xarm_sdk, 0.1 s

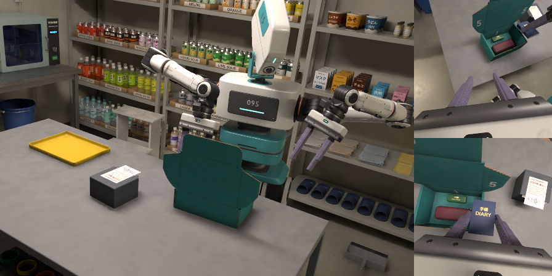R 514 -116 121, 37 -5 -93, -12 -99 0, 69. L 414 244 181, 35 -36 -87, -41 -89 20, 60. Base. Camera 1672 304 718, -89 -28 -37, -34 94 9
right.set_servo_cartesian([513.6, -116.1, 120.7, 179.8, -21.7, -7.1])
right.set_gripper_position(461)
left.set_servo_cartesian([414.2, 243.8, 181.1, 167.0, -27.3, -18.8])
left.set_gripper_position(395)
base.move(0.0, 0.0, 0.0)

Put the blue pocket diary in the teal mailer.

right.set_servo_cartesian([530.3, -72.2, 119.0, 179.9, -21.9, -6.0])
right.set_gripper_position(436)
left.set_servo_cartesian([414.2, 244.0, 181.0, 166.9, -27.3, -18.8])
base.move(0.0, -0.1, 0.0)
